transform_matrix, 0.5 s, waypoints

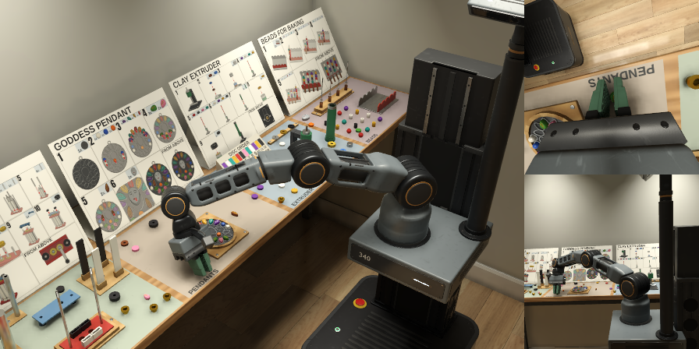R 557 -313 803, 3 42 -91, 100 -7 -1, 11. Base. Camera 1399 518 1879, -66 -50 -56, -60 80 0
matrix: 0.068 0.997 0.026 0.557 0.903 -0.073 0.423 -0.313 0.424 -0.005 -0.906 0.803; gripper: 0.011
base: 0.000 0.000 0.000

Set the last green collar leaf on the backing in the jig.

matrix: 0.068 0.997 0.027 0.557 0.903 -0.073 0.422 -0.313 0.423 -0.005 -0.906 0.814; gripper: 0.008
